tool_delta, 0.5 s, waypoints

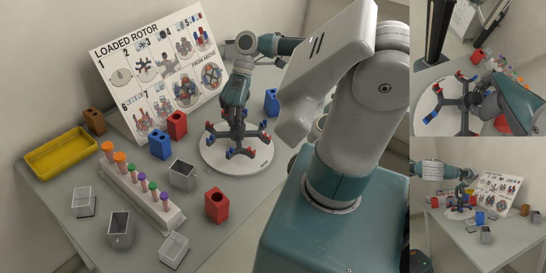R 94 673 746, 1 100 0, -41 0 -91, 26, tips 15 26 124, 24 68 125, 6 67 124, -10 43 56, -22 41 51. Base. Camera 1583, -1 71 71, 100 1 0

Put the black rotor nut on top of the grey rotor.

R501501501499500620486t503521494i498490497m499491498r500500500l501499500 B500499500
